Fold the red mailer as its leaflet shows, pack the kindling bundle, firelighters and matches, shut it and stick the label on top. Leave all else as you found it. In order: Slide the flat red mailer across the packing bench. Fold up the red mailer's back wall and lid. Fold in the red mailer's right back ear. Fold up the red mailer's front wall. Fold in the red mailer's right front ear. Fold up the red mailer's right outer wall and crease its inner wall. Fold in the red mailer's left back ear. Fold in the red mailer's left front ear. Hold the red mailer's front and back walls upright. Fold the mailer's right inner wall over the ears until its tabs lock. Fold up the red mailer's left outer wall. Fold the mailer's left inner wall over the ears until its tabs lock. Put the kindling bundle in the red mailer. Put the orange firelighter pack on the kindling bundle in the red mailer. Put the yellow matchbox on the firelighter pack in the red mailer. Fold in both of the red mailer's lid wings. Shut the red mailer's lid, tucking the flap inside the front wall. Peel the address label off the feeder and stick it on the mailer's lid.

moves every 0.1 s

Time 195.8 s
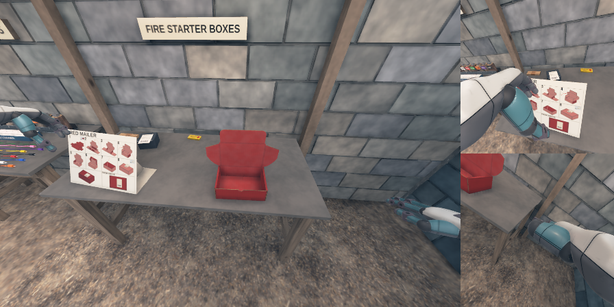C539 R651629306499600500502500600051t574612584i538677620m506689625e668520181 L336580369531594513539500408090t521498653i530387654m506387654e335579234

Rt504500501 B501509496
B501511495
Rt498500500 B502513495
B502514494
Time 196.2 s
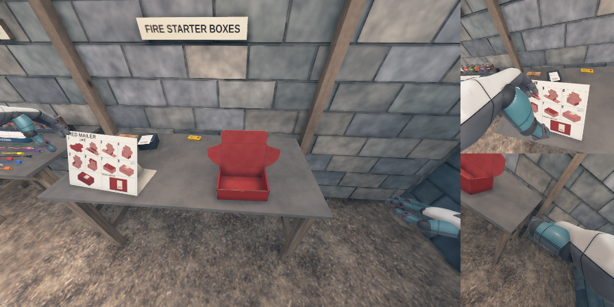C539 R651629306499600500502500600051t576612585i538677620m506689625e669520181 L336580369531594513539500408090t521498653i530387654m506387654e336579234

B502516493
Rt500500499 B503519492
Rt502500500 B503521492
R499499500 B503522491
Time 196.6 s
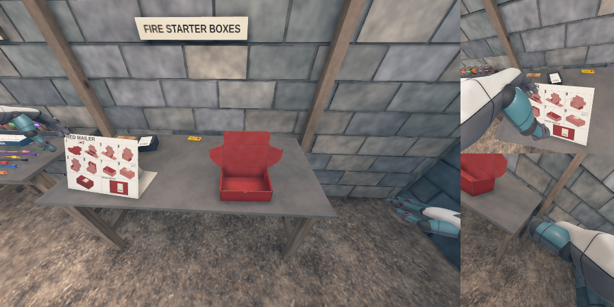C539 R651629306499600500502500600051t576612584i538677620m506689625e669520181 L336580369531594513539500408090t521498653i530387654m506387654e336579234

Rt499500500 B503524490
Rt497500500 B504526489
Rt498500500 B504527489
Rt501500500 B504529488
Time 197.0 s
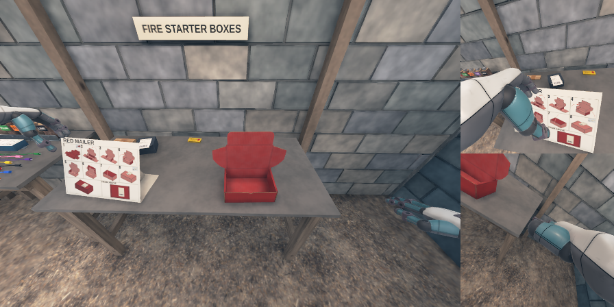C539 R651629306499600500502500600051t574612584i538677620m506689625e670520181 L336580369531594513539500408090t521498653i530387654m506387654e336579233

B504530488
Rt504500501 B504532487
B504533486
R500500500t498500500 B505534485
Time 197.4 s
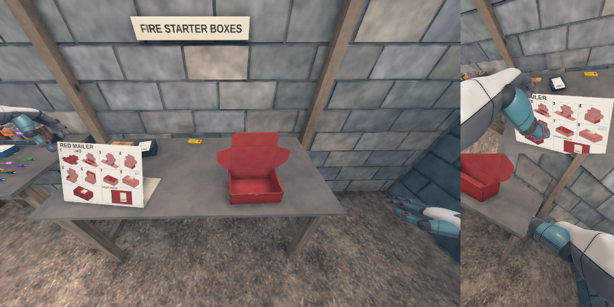C539 R651629306500600500502500600051t578612585i538677620m506689625e670520181 L336580369531594513539500408090t521498653i530387654m506387654e337579233

B505535486
Rt497500499 B505536485
Rt501500500 B505537485
Rt502500500 B506538484
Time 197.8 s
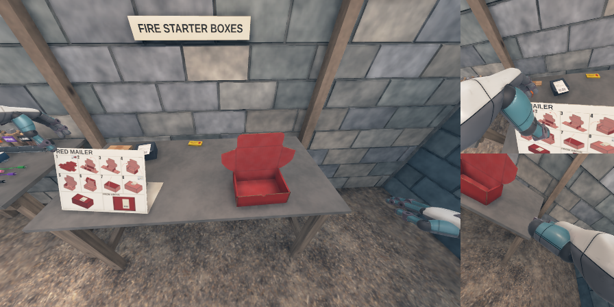C539 R651629306499600500502500600050t575612585i538677620m506689625e670520181 L336580369531594513539500408090t521498653i530387654m506387654e337579233

Rt504500501 B506539484
B506540483
Rt498500499 B505541483
B506541483
